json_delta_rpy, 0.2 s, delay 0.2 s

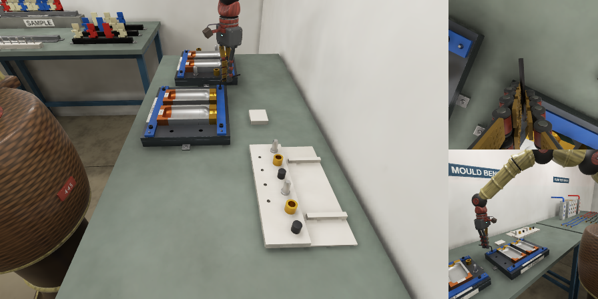R 565 521 86, -1 -2 -100, 59 -80 1, 4. Camera 629 -334 481, -7 74 -67, 100 9 -1

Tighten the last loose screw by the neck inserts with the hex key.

{"arm": {"position": {"x": 1.4, "y": -8.8, "z": -0.1}, "rotation": {"roll": 0.0, "pitch": 0.2, "yaw": -14.9}, "grip": 0.00}}
